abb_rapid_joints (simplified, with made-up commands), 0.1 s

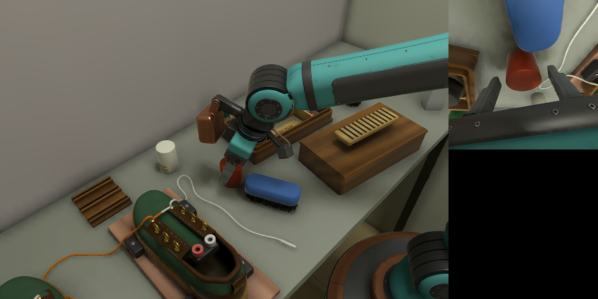R joints -31 -13 120 -5 52 14, 523 257 54, 35 12 -93, -33 94 0, 78. Camera 128 693 629, 51 -54 -67, -75 -66 -4
MoveAbsJ [-30.9,-13.2,119.9,-5.4,52.3,14.1], v10, fine, tool0;
g_MoveTo 78.1;

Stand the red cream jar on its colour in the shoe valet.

MoveAbsJ [-30.9,-13.2,119.9,-5.4,52.4,14.2], v10, fine, tool0;
g_MoveTo 50.7;
